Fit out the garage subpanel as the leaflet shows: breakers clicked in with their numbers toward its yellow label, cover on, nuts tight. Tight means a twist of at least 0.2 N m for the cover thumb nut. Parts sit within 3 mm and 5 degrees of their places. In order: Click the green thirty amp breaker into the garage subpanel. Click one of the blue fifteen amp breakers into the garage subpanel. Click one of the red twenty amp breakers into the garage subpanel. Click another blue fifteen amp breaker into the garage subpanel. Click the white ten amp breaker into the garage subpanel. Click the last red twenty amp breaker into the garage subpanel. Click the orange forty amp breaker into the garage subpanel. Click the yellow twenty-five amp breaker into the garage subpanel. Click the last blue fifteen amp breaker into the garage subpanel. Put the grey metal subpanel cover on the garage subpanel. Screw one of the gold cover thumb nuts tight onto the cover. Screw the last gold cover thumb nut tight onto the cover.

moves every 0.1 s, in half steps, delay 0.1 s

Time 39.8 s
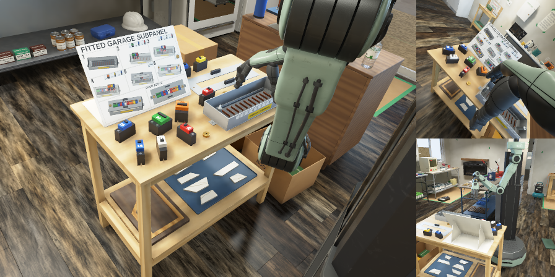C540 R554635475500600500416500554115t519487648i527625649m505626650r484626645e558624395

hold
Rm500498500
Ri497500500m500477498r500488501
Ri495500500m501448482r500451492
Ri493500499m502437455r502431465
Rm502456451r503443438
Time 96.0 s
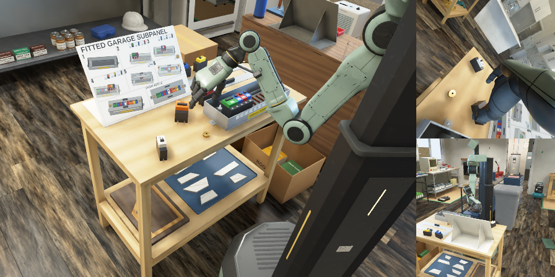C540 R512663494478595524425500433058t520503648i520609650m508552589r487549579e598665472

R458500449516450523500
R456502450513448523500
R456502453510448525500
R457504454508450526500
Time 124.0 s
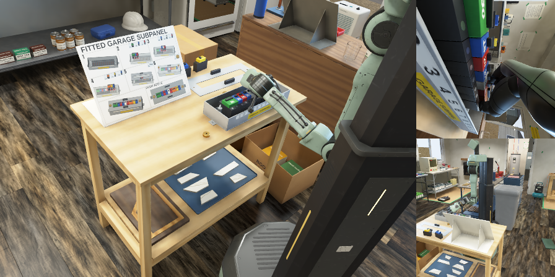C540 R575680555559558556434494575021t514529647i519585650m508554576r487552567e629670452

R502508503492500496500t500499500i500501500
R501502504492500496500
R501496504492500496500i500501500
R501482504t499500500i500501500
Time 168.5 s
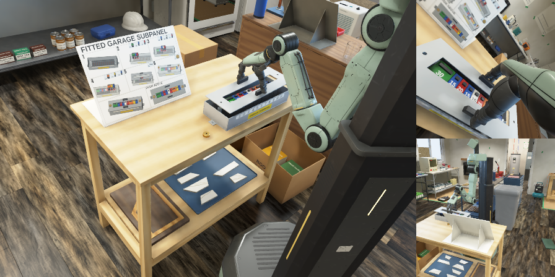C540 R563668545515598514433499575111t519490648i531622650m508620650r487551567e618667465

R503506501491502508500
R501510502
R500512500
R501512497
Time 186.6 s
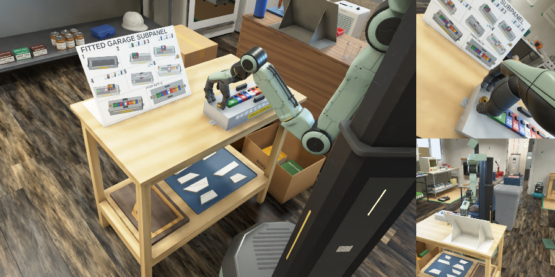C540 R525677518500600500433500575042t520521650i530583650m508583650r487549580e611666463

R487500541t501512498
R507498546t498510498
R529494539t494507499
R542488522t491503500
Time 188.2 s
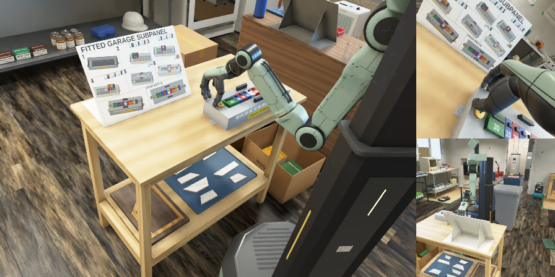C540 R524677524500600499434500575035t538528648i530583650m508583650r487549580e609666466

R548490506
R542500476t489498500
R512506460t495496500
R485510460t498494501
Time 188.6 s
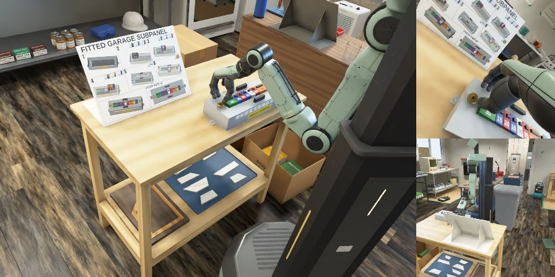C540 R532676523499600500434500575028t519535648i530583650m508583650r487549580e614667463

R466508472t502495501
R457506486t508497501
R457502508t511503501
R462500526t511509500
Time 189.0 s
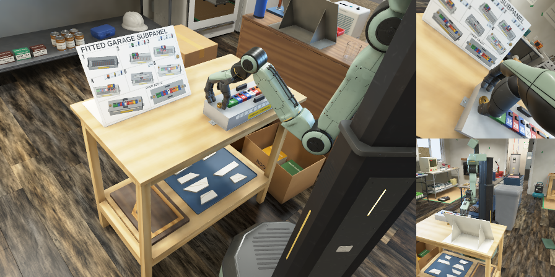C540 R526677518500600500433500575044t516519649i530583650m508583650r487549580e613667462

R484498540t505513499
R507496546t499513498
R529492536t496508499
R541488521t493504499
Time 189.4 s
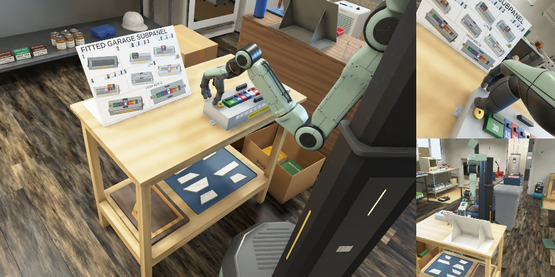C540 R525676526500600500434500575029t524534648i530583650m508583650r487549580e609666466

R542494493t495499500
R533500470t496496500
R510506462t498495501
R491510462t500495501
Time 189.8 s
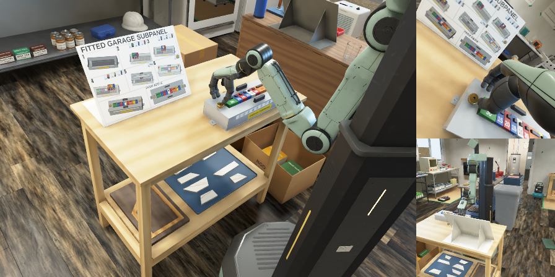C540 R532676522499600500434499575030t517533648i530583650m508583650r487549580e614667462

R495510467t502495501
R504508473499494498500t505498501
R504504485500468500500
R502500496498442501500t501501500
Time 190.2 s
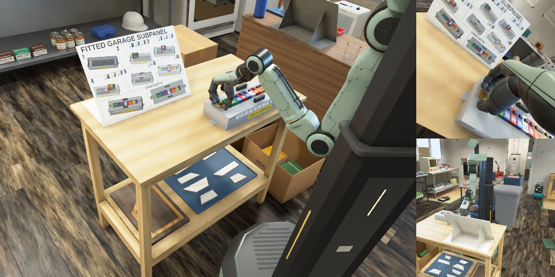C540 R531677516500600500426500567035t520528649i530583650m508583650r487549580e617667460

R501500502498430501500t500501500
R499500503500426500500
R499500503500440500500
R501498502498472501500
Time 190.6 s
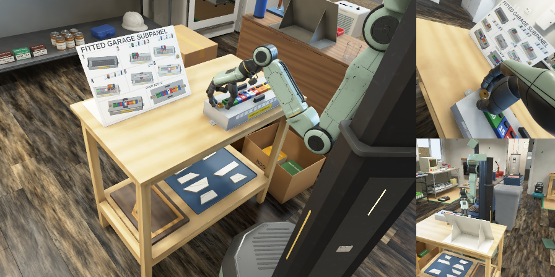C540 R532677516500600501404500526034t520529649i530583650m508583650r487549580e616667463

hold
R500498500500500500500
hold
Rt500505500i500497500m500497500
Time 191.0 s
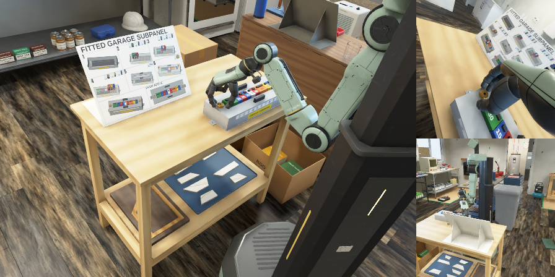C540 R532677516500600500402500519034t520529649i530583650m508583650r487549580e615667465

R501502502t500506500i500495500m500495500
R502500503500508500500t500506500
R501500502500520500500t499505500i500495500m500495500
R499500498500526500500t499505500i500495500m500495500
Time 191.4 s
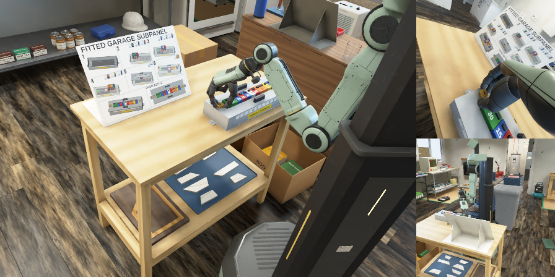C540 R532677517500600500403500524023t520535649i530578650m508578650r487549580e615667465

R499500498500528500500t500500499i500501500m500495500
R502500499500530500500t501508498i500497499m500498499r500500499
R502500499500530500500t503522493i499490497m499492496r500500497
R499500498500528500500t505534487i498483494m499485493r500500496
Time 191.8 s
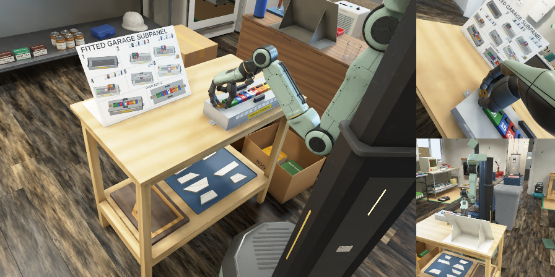C540 R532677516500600500412500548018t519538648i531576650m508575650r487549579e617667462

R499500498502528499500t505536485i497482494m499483492r500500496
R500498500502530499500t507536485i497482494m499483492r500500497
R500498500500530500500r500500497
R500498500500528500500m499482492r500500497
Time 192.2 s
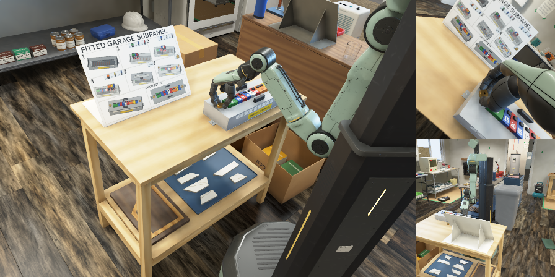C540 R532677516500600500425500566015t515540648i532573650m508575649r487549574e618667460

R500498500500528500500t511536485r500501497
R500500500500530500500r500501497
R498500501500530500500
R498498501500530500500t513535485r500501497
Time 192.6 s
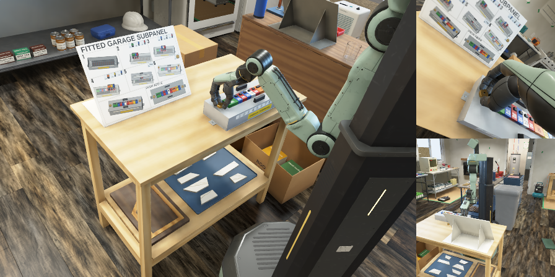C540 R532677516500600500439500579014t514540648i532573650m508575649r487550570e617667460

R498498501500530500500
R498500501502524499500
Rt514535485r500501499
hold
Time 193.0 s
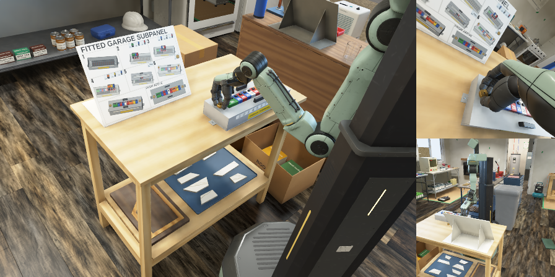C540 R532677516500600501455499589014t514540648i532573650m508575649r487551568e615667460

Rt516535484i495483493
hold
hold
Rt508519494i498491497m499491496
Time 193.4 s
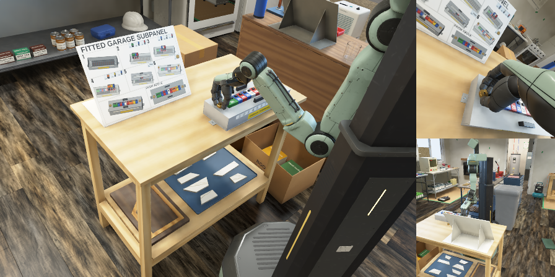C540 R532677516500600501455499589015t515540648i531574650m508575649r487552567e615667460

Rt499500500i501500500m500499500
Rm500501500
Rt501500500i500501500
Rt501500500m500501500
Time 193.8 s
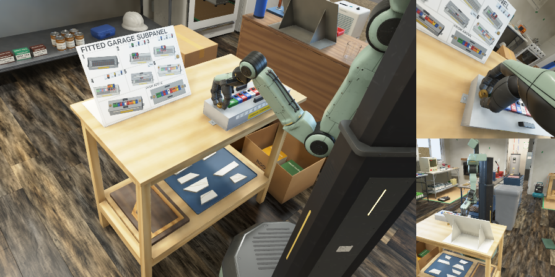C540 R531677516500600501455500589018t513537648i533575650m508576650r487552567e615667460

Ri500501500m500501500
Rt501496500i500505500m500505500r500500501
Rt504494500i499507500m500507500r500498505
Rt505494500i498505500m500504500r500497508
Rt504498500i499501500m500501500r500497508
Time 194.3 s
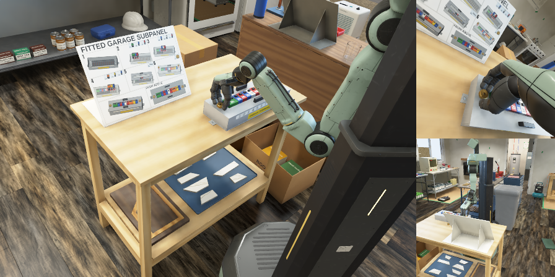C540 R531677516500600501455500589031t517532648i531582650m508582650r487549572e614667460

Rm500498500r500499506
Ri500499500r500500504
hold
hold
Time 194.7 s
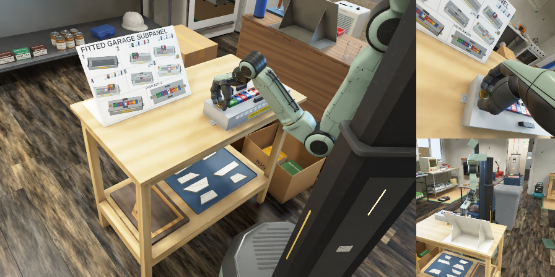C540 R531677516500600501455500589029t519532648i531581650m508580650r487548579e614667460

R502500499498468501500
R502500499497436499500
R501498502500426500500
R501498502501426502500
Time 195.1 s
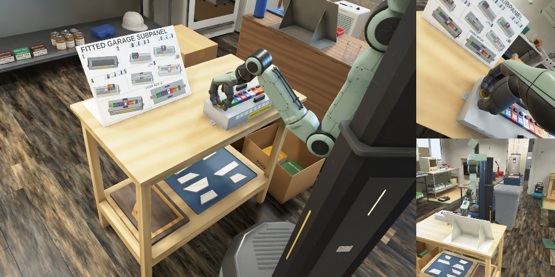C540 R532677516501600500430501571029t519532648i531581650m508580650r487548579e617667460

R501500502500426500500
R501500502500426500500
R499498503499448503500
R501500502498478501500
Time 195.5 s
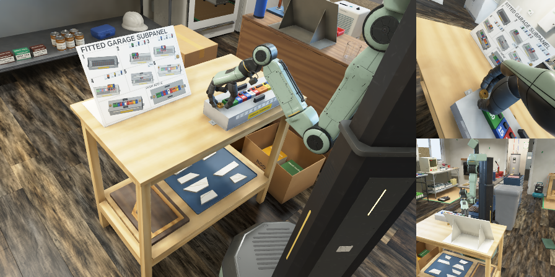C540 R532677516500600501402500522029t519532648i531581650m508580650r487548579e615667465

R500500500
hold
hold
R501500502t501503500i500496500m500496500
Rt501504500m500495500
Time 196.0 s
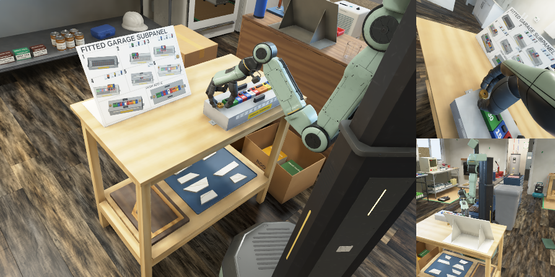C540 R532677516500600500402500519029t519532648i531580650m508580650r487548579e614666465

R503500501500502500500i500495500m500495500
R501500502500504500500t500503500i500495500m500495500
R500500500500512500500t500503500i499500500m501500500
R502500499500520500500i499501500m500501500
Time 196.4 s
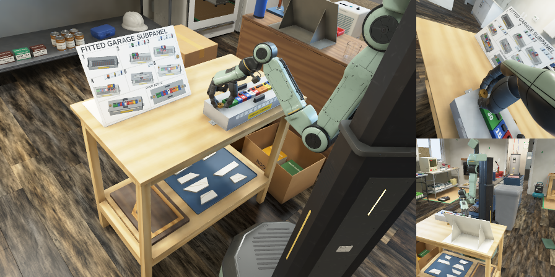C540 R532677516500600500402500521021t520536648i531576650m508576650r487548579e615667465

R502500499500524500500t501508498i499494498m500495498
R500500500500528500500t502521493i498486496m499486495r500500497
R500500500500530500500t504532487i497480493m499480491r500500496
R502500499500530500500t505533486i497481493
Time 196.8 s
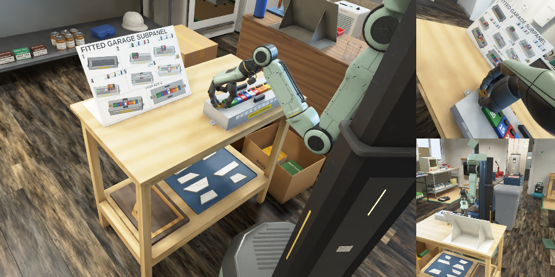C540 R532677516500600500409500541017t518538648i531575650m508575650r487548577e617667462

R502498499501528502500t507533486r500500497
R500498500500528500500r500500497
R500498500500530500500r500500497
R500498500502530499500t510532487m498481491r500501497
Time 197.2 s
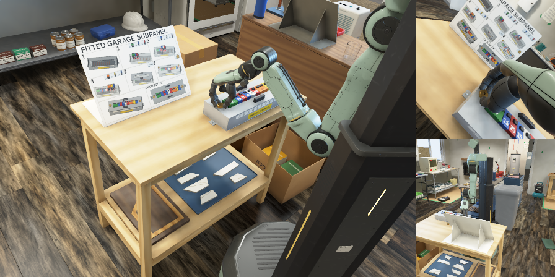C540 R532677516500600499418500558015t515540647i532574650m509575650r487548574e617667461

R500498500502530499500
R500498500500530500500t514532487r500501497
R500498500500530500500
R500498500500530500500
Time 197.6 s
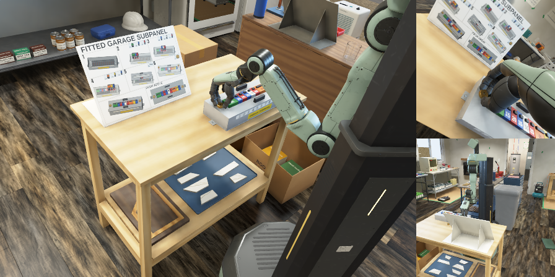C540 R532677516500600500436500576014t513540647i532574650m507573649r487550570e617667460

R498498497500530500500t516532486i496482493m500486493r500501498
R498498497499530498500
R498498497499520498500
R499498498500508500500t517532486i496481493r500501500
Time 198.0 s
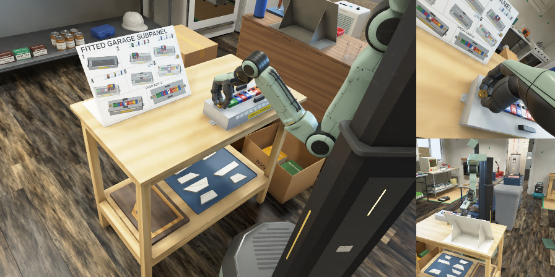C540 R532677516500600500453500589013t513540647i532574650m507572649r487551567e615667460

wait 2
Rt515529489i496482493m499486493
Rt507514496i498492497m500494497
Rt499500500i499500500m501500500
Rt500499500i499501500m501501500
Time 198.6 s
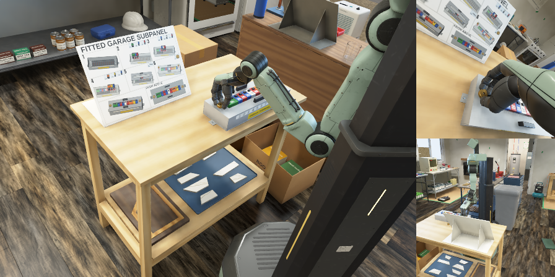C540 R532677516500600500455500589014t514539647i533574650m507573649r487551568e615667460

hold
R499500498t501500500i500501500m500500499
Rt501499500i500501500m500501500
Rt502495500i500505500m500505500r500499502
Rt504494500i499505499m500506500r500498506
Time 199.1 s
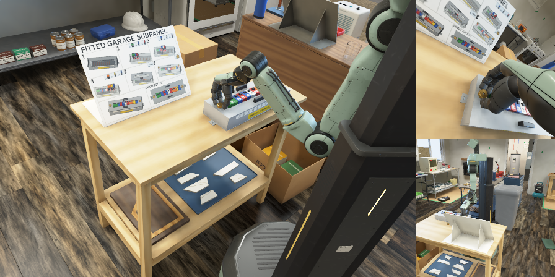C540 R532677516500600500455500589019t513537647i533577650m508575649r487551568e615667460

Rt504496501i499503500m500506501r500499506
Rt503499501i499500500m500502501r500499507
Rt502500501r500499506
Rm500499500
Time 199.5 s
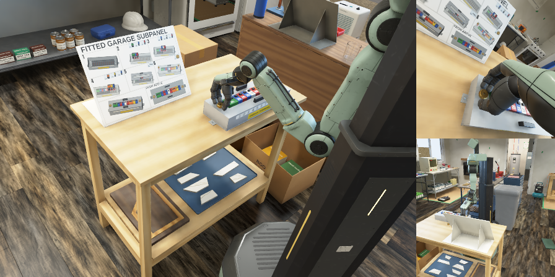C540 R532677516500600500455500589030t518532648i531580650m508581650r487549576e614667460

Rr500499503
hold
hold
R500500500500478500500
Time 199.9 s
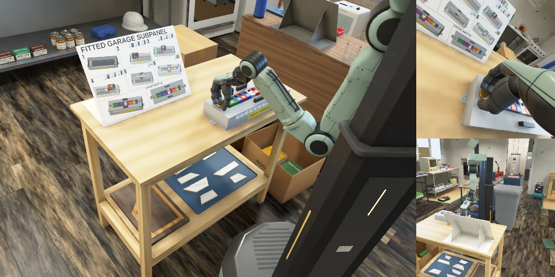C540 R532677516500600500455500589029t519532649i531580650m508581650r487548580e614667460

R500500500500446500500
R501500502500430500500
R501500502500426500500
R501500502500428500500
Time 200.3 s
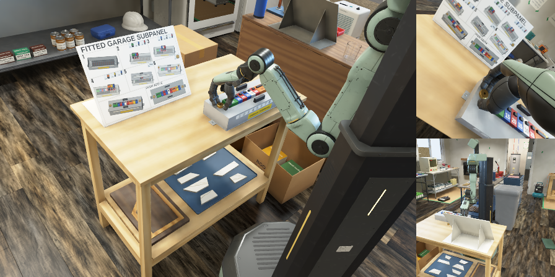C540 R532677516501600500419501558029t519532649i531580650m508581650r487548580e617667461

R501498502501442502500
R501498502499470503500
R500500500
hold
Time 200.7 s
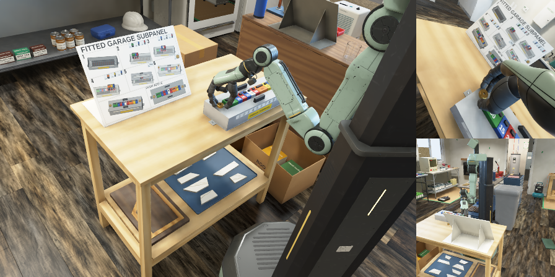C540 R532677516500600500406500534029t519532649i531580650m508581650r487548580e616667463

hold
Rt501503500i499498500m500497500
R501500502t501505500i499496500m500495500
R501500502500502500500t500505500i500496500m500495500
R500500500500506500500t500504500i500496500m500495500
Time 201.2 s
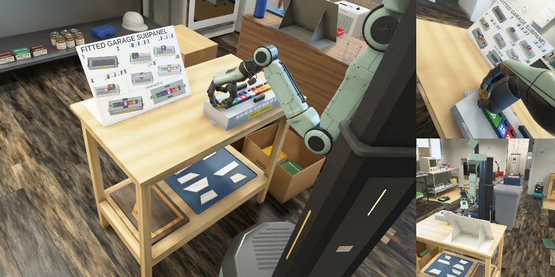C540 R532677516500600500406500535024t519535649i531578650m508578650r487548580e616667463

R500500500500514500500t500499500i500501500m500499500
R502500499500520500500t501513496i499495498m500494497r500501498
R502500499500524500500t503527490i498488496m499487494r500500496
R500498500502526499500t505536485i498482494m499482491
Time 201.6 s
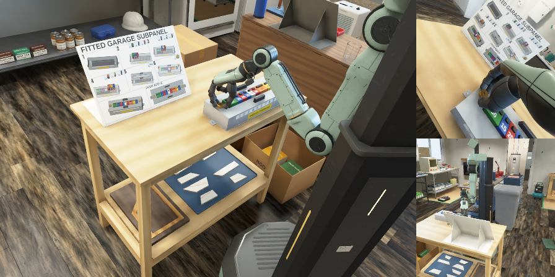C540 R532677516500600500410500544019t519537648i531576650m508576650r487548579e617667462

R500498500502528499500t506534486r500500496
R499498498500528500500t507534486i497483494r500500497
R500498500500528500500r500500497
R500498500500528500500t510534486r500501497
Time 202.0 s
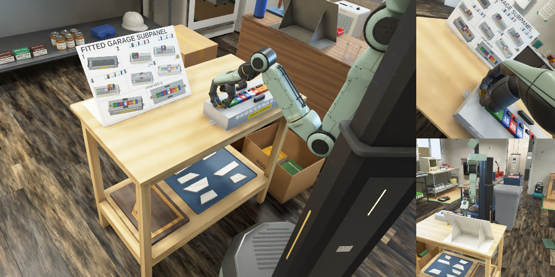C540 R532677516500600500423500563015t515540648i532574649m508574649r487548574e618667460

R500498500500528500500
R500498500500528500500t512534486r500501497
R500498500500528500500
R500498500500528500500t513534485r500501497
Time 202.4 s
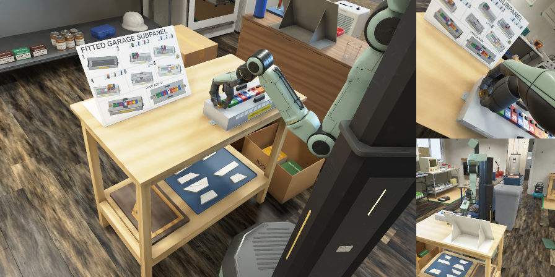C540 R532677516500600500436500577015t514539648i532574649m508574649r487549571e617667460

R500498500499530498500
R499498498499528498500
R497498499500516500500t514534486i496483494m499484493r500501499
hold
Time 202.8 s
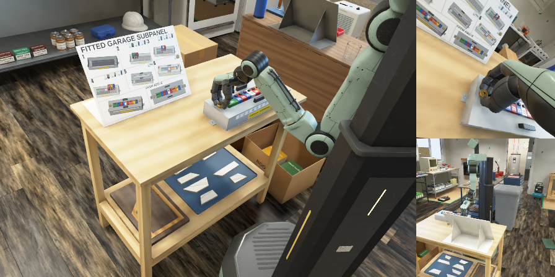C540 R532677516500600500453500588014t514541647i532574649m508574649r487550568e615667460

Rt516534486
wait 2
Rt509518495i497491497m500492497
Rt499500500i500499500m500499500
Rt500499500i500501500m500501500
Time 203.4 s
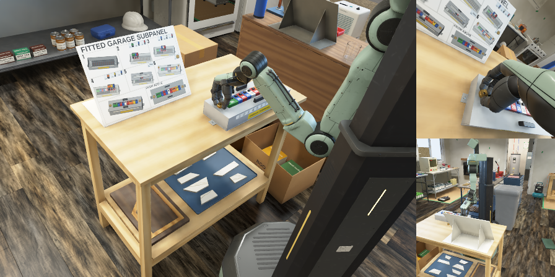C540 R532677516500600500455500589014t514540648i532574649m506573649r487551567e615667460

R500500500
Ri500501500m500501500
Rt501500500i500501500m500501500
Rt502496500i500505500m500505500r500500501
Rt505493500i499507500m501507500r500498506
Rt505494500
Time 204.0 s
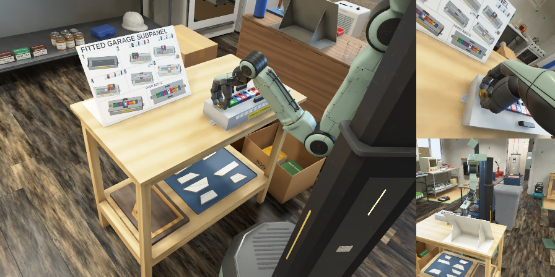C540 R532677516500600500455500589021t513537648i533577649m506576649r487551567e614667460

Rt504498501i499501501m501501501r500499507
Ri499498501r500499506
Ri499498500r500499505
Rr500499503
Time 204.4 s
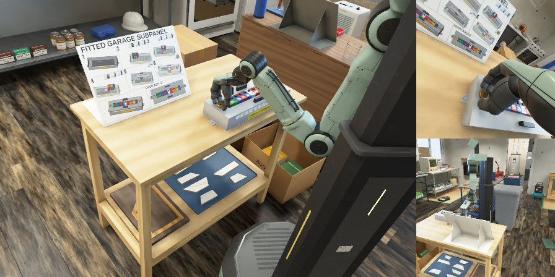C540 R532677516500600500455500589030t519532649i531581650m508581650r487549577e614667460

Rr500500502
hold
R500498500t500497500i500503500m501503500
R499494498t500493500i500507500m501507500
R499486498t500490500i500510500m500510500
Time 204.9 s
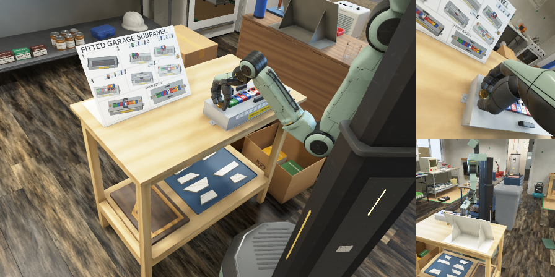C540 R531677516500600500455500589035t519529649i531583650m508584650r487548580e614667460

R500474500t501489500i500511500m500511500
R502462511500492500500t501490500i500509500m500509500
R504450524500482500500
R507454542499470498500t500497500
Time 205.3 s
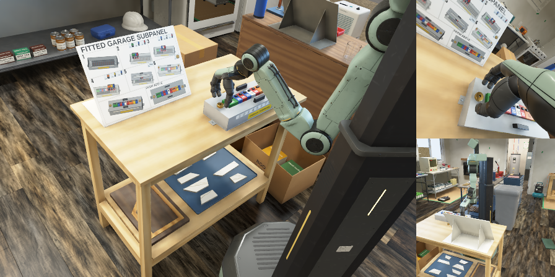C540 R532670517500600500451500587058t520517649i531595650m508595650r487548580e611666462

R511470558499458498500i500501500
R513486566500450500500
R515498568501448502500
R515506568501448502500
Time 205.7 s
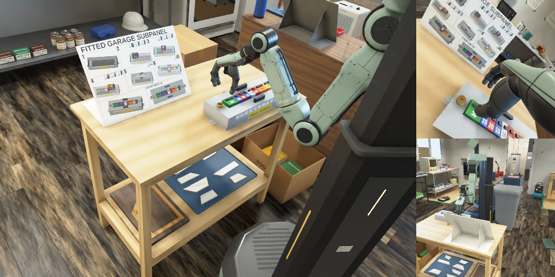C540 R534665532500600500422501562061t520516649i531596650m508596650r487548580e607664473

R513510569500448500500
R513512569500448500500
R513516569500448500500
R515522568501448502500
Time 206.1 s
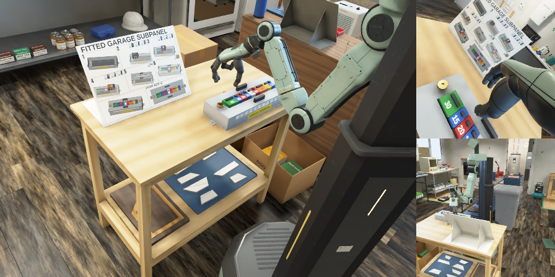C540 R537667545501600499405501531061t520516649i531596650m508596650r487548580e606662482

R515526568501448502500
R514534563500452500500
R511542555500458500500
R507544539501470502500
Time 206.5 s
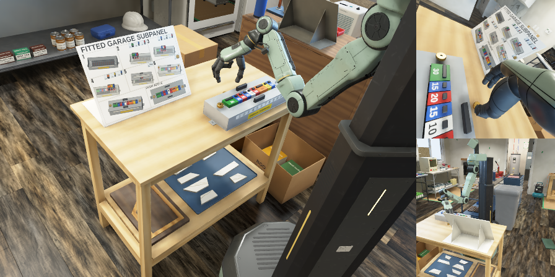C540 R540675561500600499401500488061t520516649i531596650m508596650r487548580e604654500

R505540521503484501500
R501530509502492499500
R501518502
R501508502
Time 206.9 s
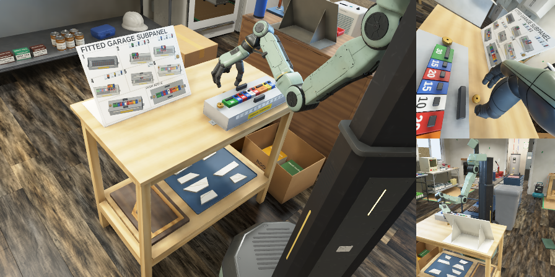C540 R541682564500600499402500480061t520516649i531596650m508596650r487548580e603653502

R500504500
hold
hold
R500500500
hold
